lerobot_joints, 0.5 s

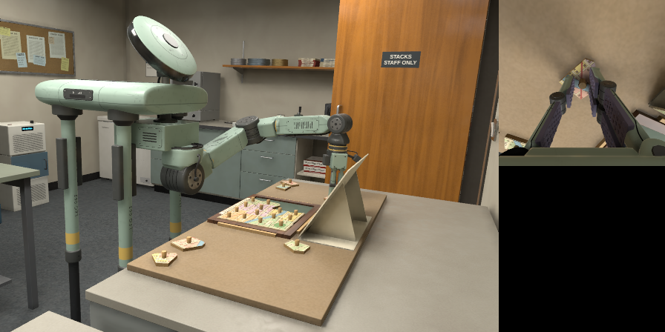R joints -80 111 83 89 69 97 -38, 672 286 44, 0 0 -100, 44 -90 0, 21. Torso joints 600. Base. Camera 950 -1096 403, -40 90 -20, 91 41 4
{"j1.pos": -80.2, "j2.pos": 111.2, "j3.pos": 82.9, "j4.pos": 88.9, "j5.pos": 69.0, "j6.pos": 97.2, "j7.pos": -37.6, "grip.pos": 18, "t1.pos": 600.2, "forward.pos": 0.0, "left.pos": 0.0, "turn_left.pos": 0.0}

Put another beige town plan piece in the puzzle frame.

{"j1.pos": -80.2, "j2.pos": 111.2, "j3.pos": 82.9, "j4.pos": 88.9, "j5.pos": 69.0, "j6.pos": 97.2, "j7.pos": -37.6, "grip.pos": 0, "t1.pos": 600.2, "forward.pos": 0.0, "left.pos": 0.0, "turn_left.pos": 0.0}
